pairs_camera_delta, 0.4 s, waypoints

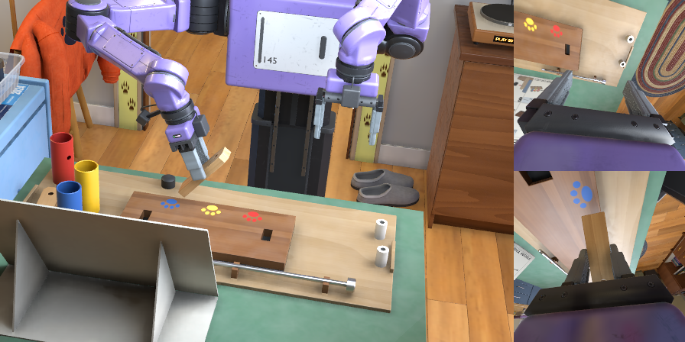R -118 -7 1785, 30 83 48, 18 -54 82, 39. L 169 -72 1630, -7 85 52, 99 13 -8, 94. Base. Camera 1066, 7 -85 -52

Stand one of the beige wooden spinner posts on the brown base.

R: position x=+113 y=+47 z=-60 rotation rx=-7.7 ry=+15.8 rz=-27.1 grip=-10 | L: position x=+0 y=+0 z=+0 rotation rx=+0.0 ry=+0.0 rz=+0.0 | base forward=+0 left=+0 turn_left=+0.0
